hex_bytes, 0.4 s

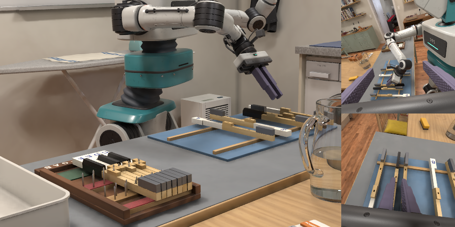R 335 323 1701, 45 71 -54, -77 0 -64, 16. L 358 -42 2006, -52 38 -76, -79 13 61, 128. Base. Camera 423, -1 22 98, 100 3 0

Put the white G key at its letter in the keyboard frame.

7055228288058647FCE05800800800800800800000800800800
